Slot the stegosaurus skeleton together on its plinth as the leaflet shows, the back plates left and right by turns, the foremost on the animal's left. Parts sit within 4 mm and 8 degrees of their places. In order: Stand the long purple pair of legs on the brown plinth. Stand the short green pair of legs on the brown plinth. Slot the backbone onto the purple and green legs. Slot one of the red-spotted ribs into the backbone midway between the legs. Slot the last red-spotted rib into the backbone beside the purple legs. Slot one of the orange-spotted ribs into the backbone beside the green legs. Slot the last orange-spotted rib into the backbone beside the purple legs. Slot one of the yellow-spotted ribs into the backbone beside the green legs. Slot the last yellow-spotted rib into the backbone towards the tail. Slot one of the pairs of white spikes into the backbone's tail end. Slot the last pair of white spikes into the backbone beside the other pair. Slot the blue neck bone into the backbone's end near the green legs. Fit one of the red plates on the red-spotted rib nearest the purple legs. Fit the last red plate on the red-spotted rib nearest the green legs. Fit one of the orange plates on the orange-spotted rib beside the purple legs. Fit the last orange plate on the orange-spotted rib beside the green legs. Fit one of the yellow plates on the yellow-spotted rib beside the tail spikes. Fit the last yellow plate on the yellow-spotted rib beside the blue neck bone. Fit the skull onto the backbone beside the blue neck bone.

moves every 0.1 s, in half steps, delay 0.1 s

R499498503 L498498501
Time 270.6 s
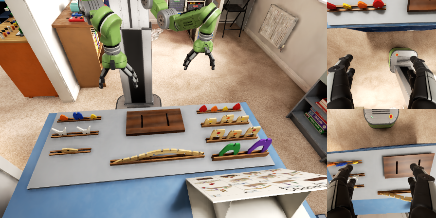C548 R457621395500600500600500506126t518426647i518574647m482574647r482426647e424573464 L553629446500600500400500495126t518574647i518426647m482426647r482574647e510592505

R498494501 L498494501
R496486502e499488498 L499486503e500488500
R496482502e500482500 L497480504e500482500
R497486504 L496484502
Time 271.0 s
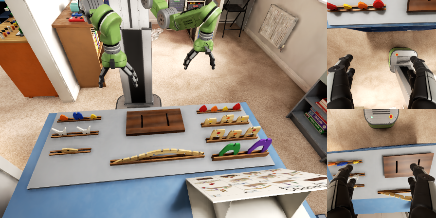C548 R457619395500600500600500506126t518426647i518574647m482574647r482426647e424572464 L553627446500600500400500495126t518574647i518426647m482426647r482574647e510591505

L496494502
hold
hold
hold
hold
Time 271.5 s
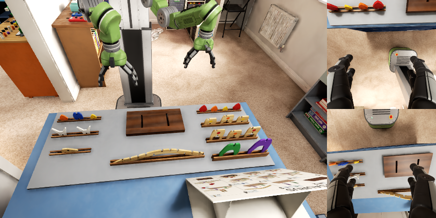C548 R457618395500600500600500506126t518426647i518574647m482574647r482426647e424571464 L552626446500600500400500495126t518574647i518426647m482426647r482574647e510589505

B503503501
B509511502
B518522503
B527532505
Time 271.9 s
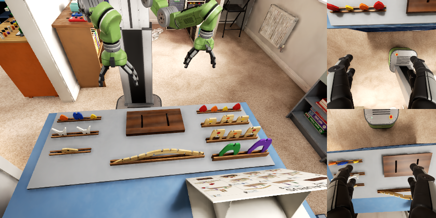C548 R459618394500600500600500506126t518426647i518574647m482574647r482426647e429571460 L554625445501600500400501494126t518574647i518426647m482426647r482574647e514589502

B534540507
B539546508
B541550508
B542550508
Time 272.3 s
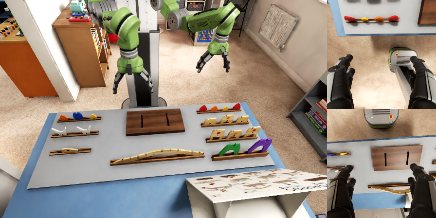C548 R477618382500600500600500508126t518426647i518574647m482574647r482426647e444571450 L572626434500600500400500493126t518574647i518426647m482426647r482574647e528589492

R497496506 B541549508
B538545508
B533540507
B527532505
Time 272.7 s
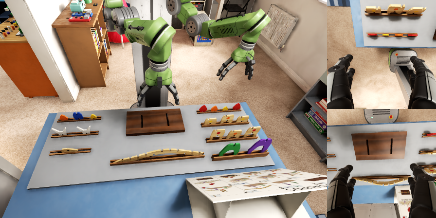C548 R502618367500600500599500510126t518426647i518574647m482574647r482426647e467571434 L596626421500600500400500490126t518574647i518426647m482426647r482574647e550589479

B520523504
B511513502
hold
hold
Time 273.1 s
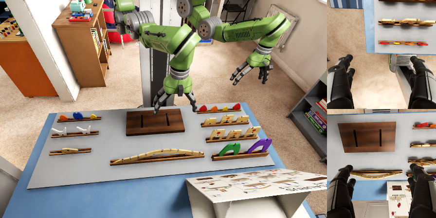C548 R516618359499600501599501511126t518426647i518574647m482574647r482426647e479571427 L609627414500600500401500489126t518574647i518426647m482426647r482574647e561589472

hold
hold
hold
hold
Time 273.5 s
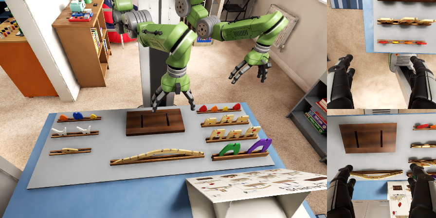C548 R514618360500600500599500511126t518426647i518574647m482574647r482426647e479571426 L607625416500600500401500489126t518574647i518426647m482426647r482574647e561589472

hold
hold
hold
hold
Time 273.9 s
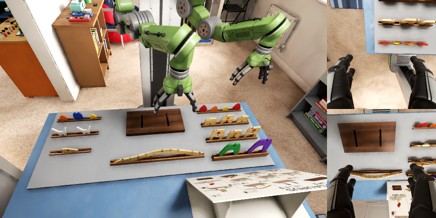C548 R515618359500600500599500511126t518426647i518574647m482574647r482426647e479571426 L608626415500600500401500489126t518574647i518426647m482426647r482574647e562589472

R495500503500498500500t500503500i500498500m500498500r500502500 L497498499500502500500t500497500i500503500m500503500r500497500
R492502502499496498500t500508500i500492500m500492500r500508500 L499500494500504500500t500492500i500509500m500509500r500491500
R481504503500490496500t500512500i500488500m500488500r500512500 L499498485500510500500t500488500i500512500m500512500r500488500
R469506505501486493500t500511500i500489500m500489500r500511500 L498496479500514500500t500489500i500511500m500511500r500489500
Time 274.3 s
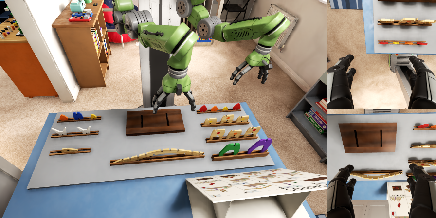C548 R514618360500600500599500513125t518430647i518571647m482571647r482429647e478571427 L608626415500600500400500490125t518571647i518430647m482430647r482570647e562589471

R454508511501480493500t500508500i500489500m500489500r500511500 L496496471500520500500t500492500i500511500m500511500r500489500
R443508512500476491500t500506500i500489500m500489500r500511500 L494496463500524500500t500494500i500511500m500511500r500489500
R436508511499472489500t500504500i500489500m500489500r500511500e463526519 L494496454499528498500t500495500i500511500m500511500r500489500e510496479
R433510510499470489500t500505500i500489500m500489500r500511500 L496496448497530499500t500495500i500511500m500511500r500489500
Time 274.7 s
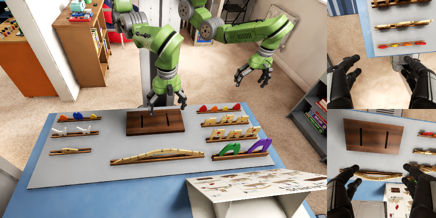C548 R506620361506600501596495526098t518442647i518556647m482556647r482444647e473573430 L607626408500600501400500504098t518558647i518444647m482444647r482556647e564589467

R432512513498470488500t500507500i500489500m500489500r500511500 L497496447500532500500t500493500i500511500m500511500r500489500
R432512513498470488500t500508500i500489500m500489500r500511500 L499494446500532500500t500492500i500511500m500511500r500489500
R432514513498470488500t500509500i500489500m500489500r500511500 L497496447497532499500t500491500i500512500m500512500r500488500
R432514513496470488500t500509500i500488500m500488500r500512500 L496496448497532499500t500491500i500512500m500512500r500488500
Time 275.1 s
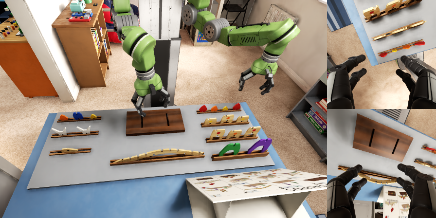C548 R493622363514599501588487546077t518450647i518543647m482543647r482457647e464578435 L607625397500600501403500526077t518550647i518457647m482457647r482543647e568587459

R430516514496470488500t500509500i500488500m500488500r500512500 L496496448497532499500t500491500i500512500m500512500r500488500
R430516514494470489500t500508500i500488500m500488500r500512500 L496494448500532500500t500492500i500512500m500512500r500488500
R431516511494470488500t500511500i500487500m500487500r500513500 L497494447500532500500t500489500i500513500m500513500r500487500
R433516510494470488500t500512499i500487499m500487499r500513499 L497496447497532499500t500488500i500512500m500512500r500488500e512488458
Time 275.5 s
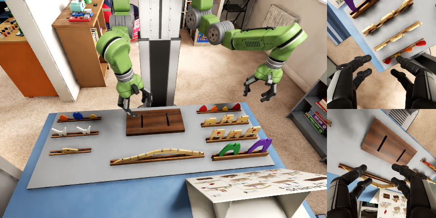C548 R479625365523597502574481564053t518460647i518530647m482530647r482470647e458579439 L607625386500600501412500547053t518539647i518471647m482471647r482529647e571586450

R432516513494470488500t500512499i500494499m500494499r500506499 L497498447497532499500t500488500i500506500m500506500r500494500e509486461
R433516514492470488500t500513500i500495500m500495500r500505500e485500506 L497496450497532499500t500487500i500505500m500505500r500495500e510482459
R432518513492470488500t500512500 L497498450500532500500t500496499i500503499m500503499r500497499e509484457
R432518513492470488500t500505499i500489497m500489497r500511497 L496498448500534500500t500493497i500514495m500514495r500486495e510486454
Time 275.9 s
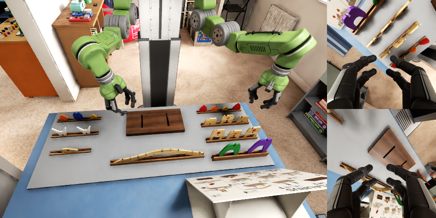C548 R464629367532595503555479581026t518477647i518519647m482519647r482481647e451580442 L606624373500600500427500569025t518523647i518482647m482482647r482518647e574582439

R432516513491470487500t500501500i500499500m500499500r500501500 L497500447497532499500t500497500i500501500m500501500r500499500
R432514513489472488500t500503499i500496498m500496498r500504498 L498500449497532499500
R434514512487472489500t500511496i500489495m500489495r500511495 L497500447497532499500t500498501
R432514513487472489500t500500501i500502501m500502501r500498501 L497500447497532499500t500497499i500504499m500504499r500496499
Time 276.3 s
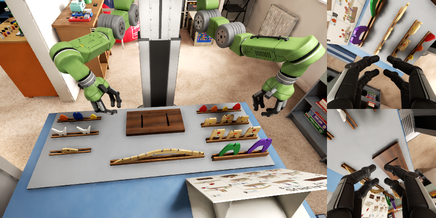C548 R452632369540592504537480591017t518481646i518514646m482514646r482486646e446580441 L606625363500600501443499582017t518519646i518486646m482486646r482514646e576580432

R434514512486472487500t500499501i500505502m500505502r500495502 L497504450498532501500t500498500i500499500m500499500r500501500
R434514512488472486500 L497506450500532500500
R432512513486472487500 L498508449499532498500
R432512513486474489500 L498508449497530499500
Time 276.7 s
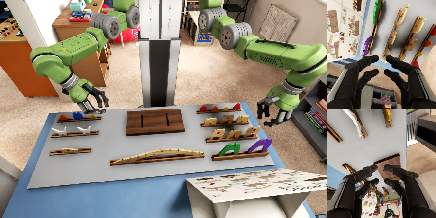C548 R438635371548588505516486598015t518484646i518515646m482515646r482485646e440578439 L606626352500600501463499593016t518517646i518485646m482485646r482515646e577577422

R437510513486476489500 L498512456497526499500
R443508512487476489500 L499514462497524499500
R454506511488480490500 L498516474497518499500
R464506509490484494500 L500516482497514499500
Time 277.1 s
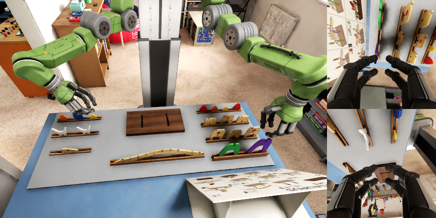C548 R425638373555584506498495600017t518484646i518516646m482516646r482484646e432576435 L605629342500600500482500598017t518517647i518484646m482484646r482516646e578573414

R477504507494490497500 L501518493500508500500
R487500505 L501516497500504500500
R496500502498498501500 L501508502
hold
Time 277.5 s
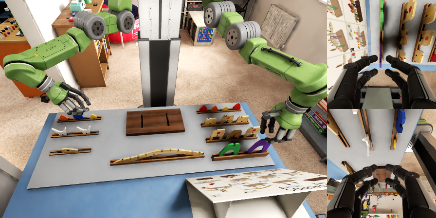C548 R420639374557582506490500599017t518484646i518516646m482516646r482484646e427576433 L605632339500600501489499599017t518517647i518484646m482484646r482516646e579571412

hold
hold
hold
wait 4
R503496505 L501498506
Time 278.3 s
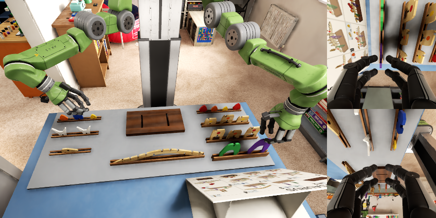C548 R420639374557582506489500599017t518484646i518516646m482516646r482484646e428576433 L605633339500600500489500599017t518517647i518484646m482484646r482516646e579572412

Re501548502
Re500550500
Re499550498
Re499550498
hold
R499498503
hold
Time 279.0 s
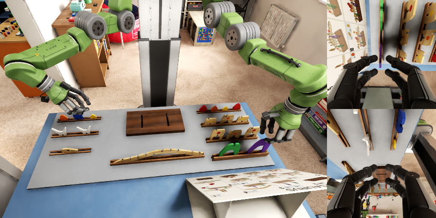C548 R420639374557582506489500599017t518484646i518516646m482516646r482484646e428576434 L605633339500600500489500599017t518517647i518484646m482484646r482516646e579572412

L501510502
L502522499
L502530499
L502532499498500501500t500497500i500502500m500502500r500498500
L499528503t500495500i500505500m500505500r500495500
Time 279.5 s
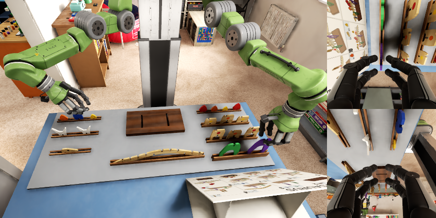C548 R420639374557582506489500599017t518484646i518516646m482516646r482484646e428575434 L606637338500600500489500599017t518517647i518484646m482484646r482516646e579572411

L500516504t500495500
L500506504t500495500i500505500m500505500r500495500
Lt500495500i500505500m500505500r500495500
Lt500495500i500505500m500505500r500495500
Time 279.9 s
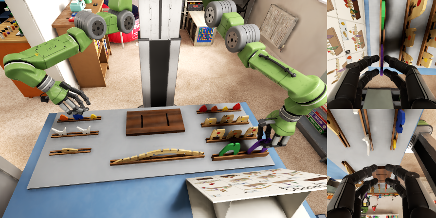C548 R420639374557582506489500599017t518484646i518516646m482516646r482484646e428575434 L606641338500600500489500599007t518511647i518488647m482488647r482512647e579574411

Lt500497500i500505500m500505500r500495500
Lt500495497i500508496m500508496r500492496
L499498503t500484491i500523487m500522487r500478487
L499486503t500475485i500534477m500534477r500466477
